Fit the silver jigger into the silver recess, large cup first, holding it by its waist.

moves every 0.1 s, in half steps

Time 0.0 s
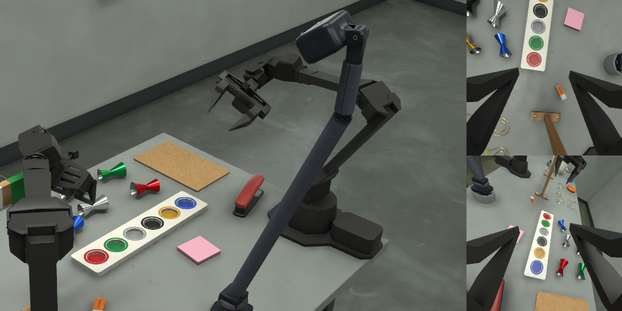C529 R511711665441541430420459543066 L442731593533587536581493442066

R498492500500500502500 L500482502504500501500
R493500497504492501500
R485512497510482498500
R465528491526458499500
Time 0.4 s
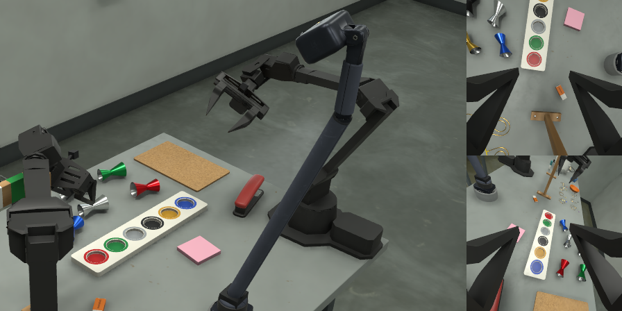C529 R510713665445543428417459538066 L442731593533587536581493442066

R444542485547434498500
R426554479562414503500
R415562477570406510500
R410566478573402515500
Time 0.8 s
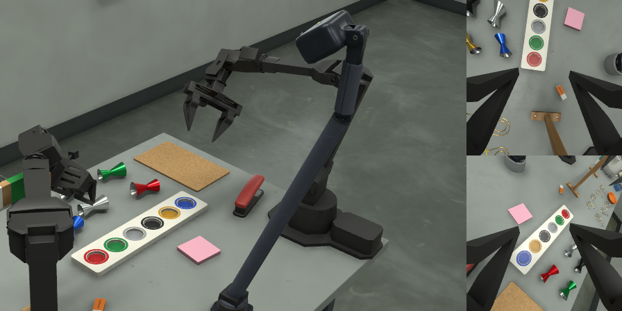C529 R501721662475563427411454491066 L442731593533587536581493442066

R408568480574402519500
R406568483572402522500
R403566486570402524500
R397566487568402523500
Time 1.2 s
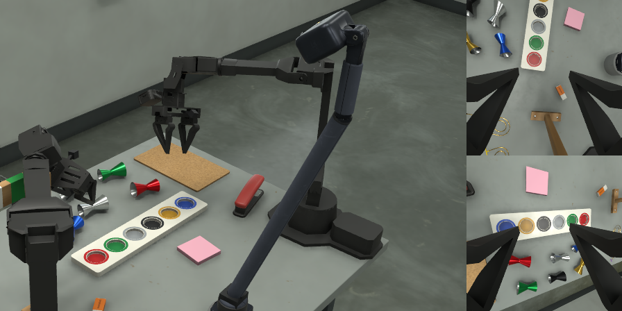C529 R485735658504589455444465425066 L442731593533587536581493442066

R391568486568402523472
R385572485570400520500
R378574485569400518500
R374576485568404514500
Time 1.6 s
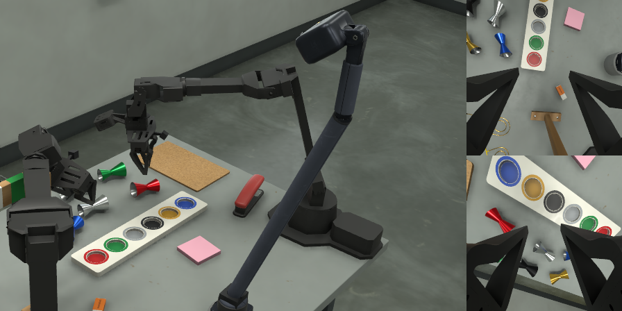C529 R468749656510599496499496400039 L442731593533587536581493442066

R373574488568408510500
R378572491565416509500
R382568492559426506500
R396560491548442506500
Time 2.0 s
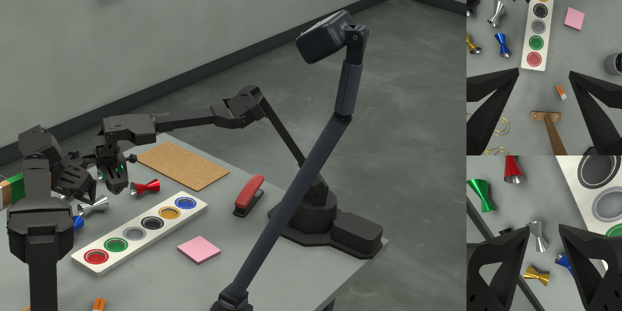C529 R450763654502594533544529415038 L442731593533587536581493442066

R411550494536458507500
R432536496524474507500
R451520498
R467506501506494507500
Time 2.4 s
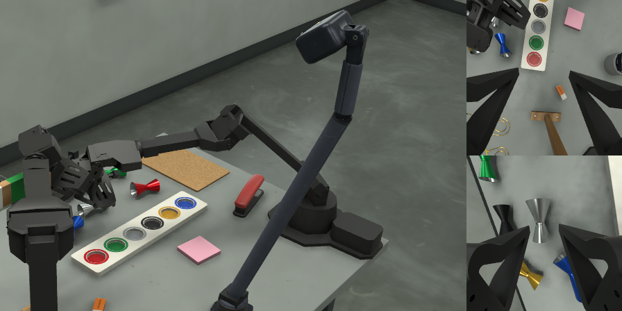C529 R441771653496589545556539427038 L442731593533587536581493442066

hold
R487486499501498506500
R489484498
hold
R489486504503500504500
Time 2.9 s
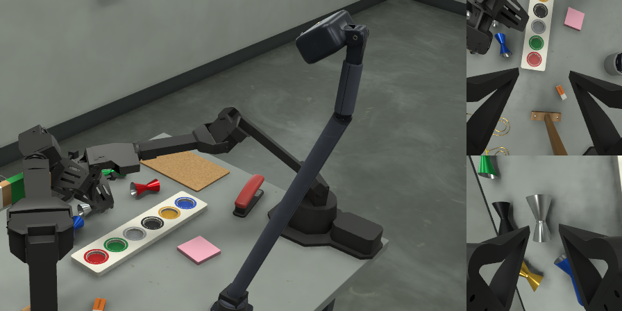C529 R440772653495589546556540428038 L442731593533587536581493442066

R487492517506504501500
R487502525507506496500
R488514531509508496500
R487518533509508496500
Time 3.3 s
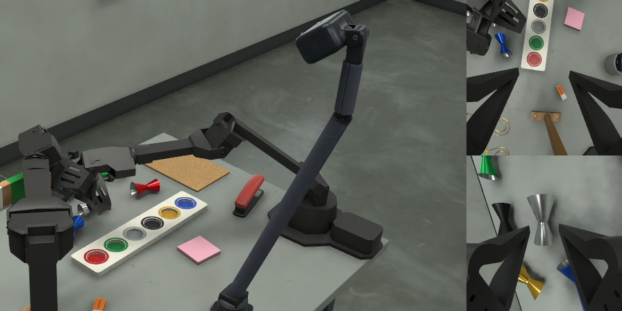C529 R439774655498588548556541428038 L442731593533587536581493442066

R487518527508506498500
R490514519506504499500
R490508512
R491500508
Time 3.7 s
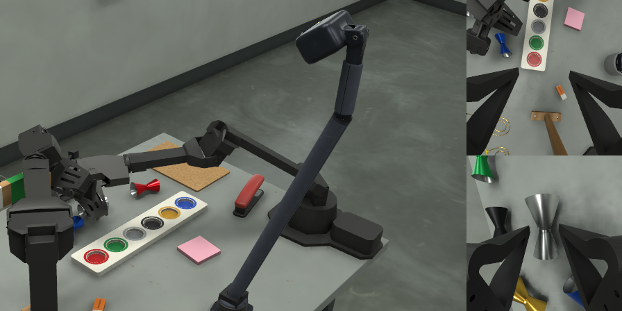C529 R438780659503585552555542428038 L442731593533587536581493442066

R491492506501500504462
hold
hold
hold
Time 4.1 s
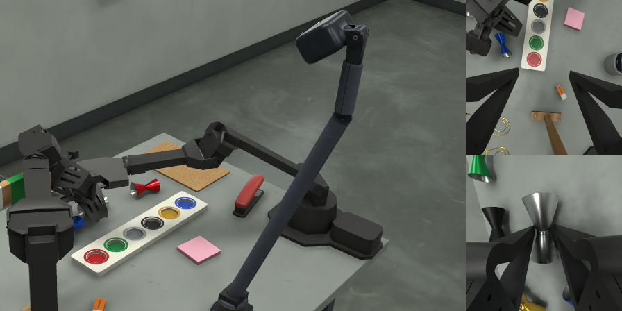C529 R438781659504585552556542428020 L442731593533587536581493442066

hold
R490482502
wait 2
R496454499497500505500
R505428493490496502500
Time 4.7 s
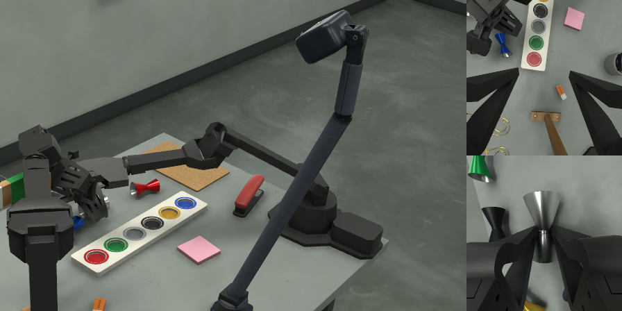C529 R438782659504585552556542428019 L442731593533587536581493442066

R521402481471480490500
R537380470451464480500
R546382464435452473500
R549402461427448472500
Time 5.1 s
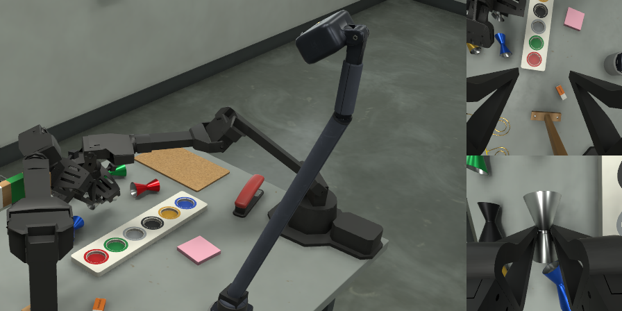C529 R445771654510595530575513435019 L442731593533587536581493442066

R549424461422446478500
R549434459419446482500
R548436455416446489500
R545438454413448496500
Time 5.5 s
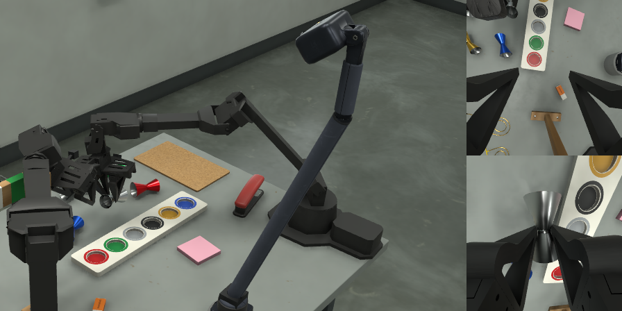C529 R453767648521597492591477465019 L442731593533587536581493442066

R545442452412450500500
R543446450409454507500
R543450452406460511500
R543454452403466516500
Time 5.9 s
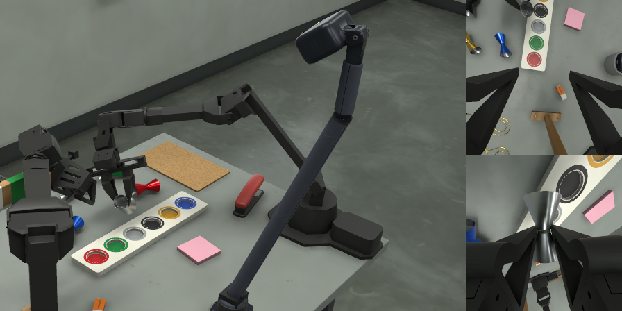C529 R461764641530583452595469506019 L442731593533587536581493442066

R542454455402476521500
R538456455403484522500
R534468458406496522500
R529484461414504520500
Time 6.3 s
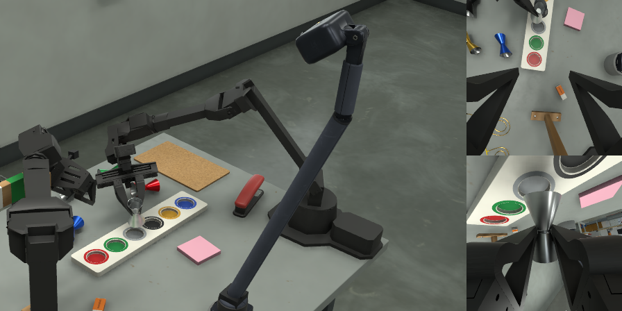C529 R468763634530550419595488528019 L442731593533587536581493442066

R517498472433508514500
R503508483457508509500
R492508493477506505500
R487498499489502504500
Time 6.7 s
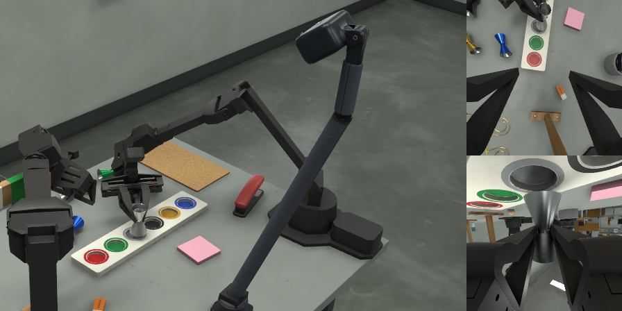C529 R469765631526532409596499527019 L442731593533587536581493442066

hold
hold
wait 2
R489490504
R487492507495500505500
